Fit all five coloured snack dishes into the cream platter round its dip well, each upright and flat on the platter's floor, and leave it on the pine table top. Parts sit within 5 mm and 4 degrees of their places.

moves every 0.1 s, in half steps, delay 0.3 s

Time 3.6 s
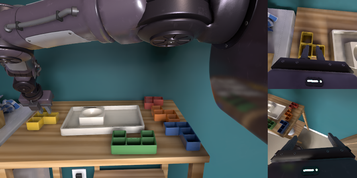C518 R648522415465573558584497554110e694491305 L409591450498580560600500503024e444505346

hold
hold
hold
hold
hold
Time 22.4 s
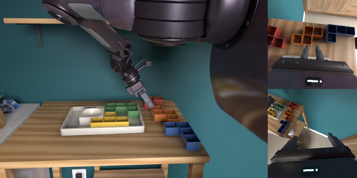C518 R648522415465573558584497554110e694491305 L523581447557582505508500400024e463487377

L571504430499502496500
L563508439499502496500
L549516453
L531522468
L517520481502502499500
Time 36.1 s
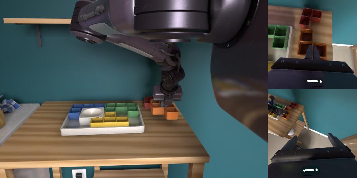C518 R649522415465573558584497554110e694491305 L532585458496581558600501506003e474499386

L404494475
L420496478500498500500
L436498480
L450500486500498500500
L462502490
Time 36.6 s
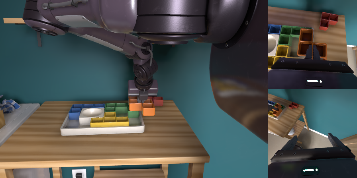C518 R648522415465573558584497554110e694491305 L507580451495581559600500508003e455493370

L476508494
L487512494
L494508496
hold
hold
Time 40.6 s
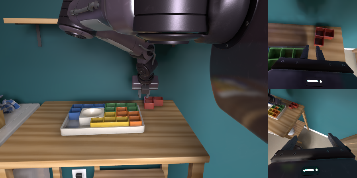C518 R648522415465573558584497554110e694491305 L515581480499579561600501502024e471496384

L531516552
L518520532502502499500
L507518514502502499500
hold
L497500497
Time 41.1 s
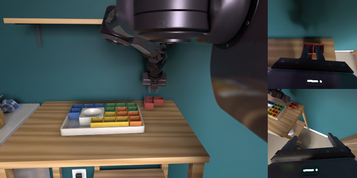C518 R649522415465573558584497554110e694491305 L527584501501578562600501497024e494502394

hold
hold
hold
L499512496
L497526497
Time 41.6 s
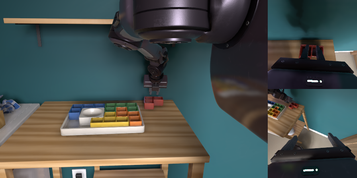C518 R648522415465573558584497554110e694491305 L528586503502578563600501496024e498504395

L497532497
L497530497501502497476
L499522496
L499514496500500500500
hold
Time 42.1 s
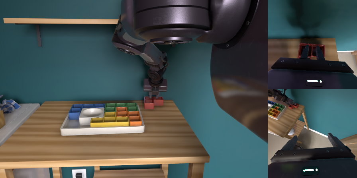C518 R648522415465573558584497554110e694491305 L528592503502578563600500496024e500507395

hold
hold
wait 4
L496498495
hold
hold
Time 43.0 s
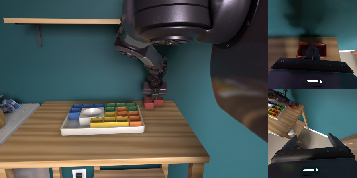C518 R648522415465573558584497554110e694491305 L528595503503578563600500495003e501510395

L497474497
L494450494500498500500
L479436484500488500500
L461440469500478500500
L444454461502472499500
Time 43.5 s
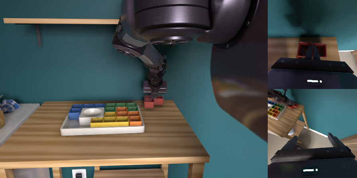C518 R648522415465573558584497554110e694491305 L528592503503578563600500495003e500509395

L433474454500466500500
L429488451500464500500
L431494450500464500500
L431498450500464500500
L431498450500462500500e477496489
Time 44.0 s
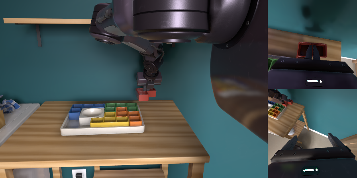C518 R648522415465573558584497554110e694491305 L515580493487577562598500520003e485500392

L431498448500462500500
L429496449500464500500
L430498446498464501500
L431496448500464500500
L431496448500464500500
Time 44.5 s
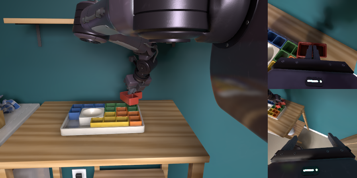C518 R648522415465573558584497554110e694491305 L496580480467577554585500553003e475499387

L432498446500464500500
L432498448500462500500
L432498446498462501500
L434496447498464501500
L432496448500464500500e489490493
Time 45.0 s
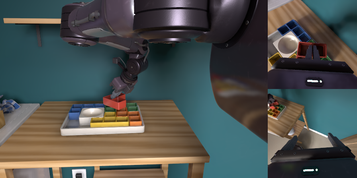C518 R648522415465573558584497554110e694491305 L477580466450577540562500579003e469501382

L434496445500464500500e492480496
L434496445500464500500e495476498
L436496446500464500500e498468501
L439496448500464500500e499464503
L441498449500466500500e498472501
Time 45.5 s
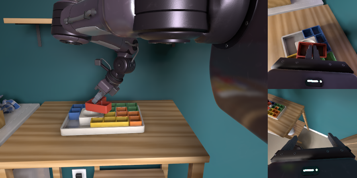C518 R648522415465573558584497554110e694491305 L459579451440577520531500595003e465500379

L445500454500470500500e499478503
L456502460500476500500e501484502
L468504471500480500500e506490504
L480508480499486498500e507496508
L490512489499494498500e508500510
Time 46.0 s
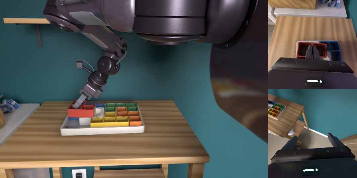C518 R648522415465573558584497554110e694491305 L442580438437577500500499600003e463491378

L496508495500498500500
hold
hold
hold
hold
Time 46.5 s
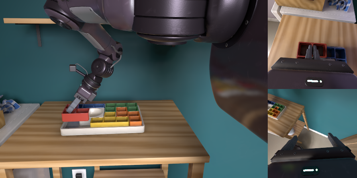C518 R648522415465573558584497554110e694491305 L438582434437578494491500600003e464490379

hold
L502498499
hold
hold
L501498497
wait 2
L499506498
L499514498
L499522498
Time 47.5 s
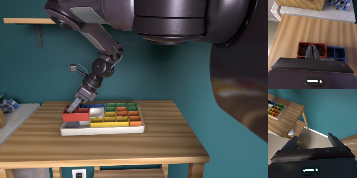C518 R648522415465573558584497554110e694491305 L439582435437578494491500600003e464490379

L499528498
L501530497
L501528497
L499522498
L499514496
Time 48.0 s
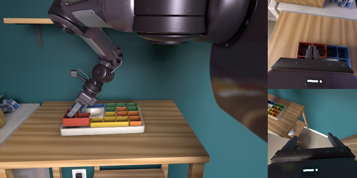C518 R648522415465573558584497554110e694491305 L439588435437578494491500600003e465493380

L501504497
L501500497
hold
hold
L499500498500500500521
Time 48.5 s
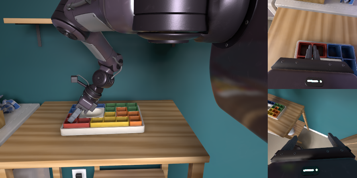C518 R648522415465573558584497554110e694491305 L439593435437578494491500600003e467496381

hold
hold
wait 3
L499488496
L501468496
L500448489
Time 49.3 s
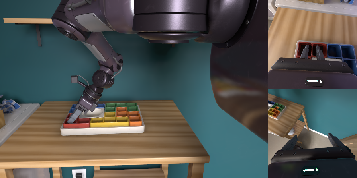C518 R648522415465573558584497554110e694491305 L439593435437578494491500600024e467496381

L501434472
L500438451500500500540e467452467
L500456430500498500540e471446466
L502472416498498501540e475450464
L503480414498500501540e473460459
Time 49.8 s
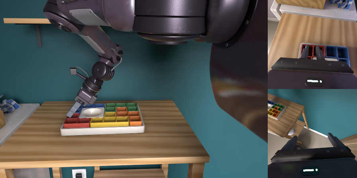C518 R648522415465573558584497554110e694491305 L439583432437578494491500600024e462490377

L503486425500500500540e478468463
L503490442500500500528e486476473
L502494463e493488486
Le499494496
hold
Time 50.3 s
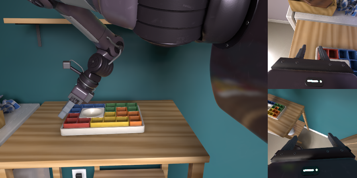C518 R648522415465573558584497554110e694491305 L440575411437577495491500600053e454477365

hold
hold
hold
hold
hold
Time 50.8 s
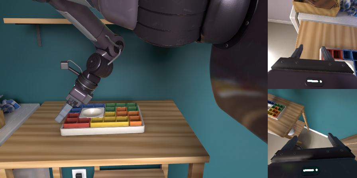C518 R648522415465573558584497554110e694491305 L440574407437577494491500600066e453476363

hold
hold
hold
hold
hold
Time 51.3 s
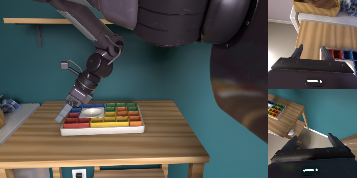C518 R648522415465573558584497554110e694491305 L440574407437577494491500600066e453476363

hold
hold
hold
hold
hold
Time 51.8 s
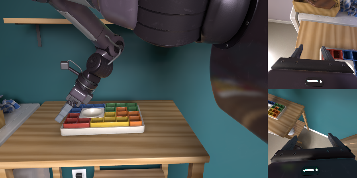C518 R648522415465573558584497554110e694491305 L440574407437577494491500600066e453476363

done
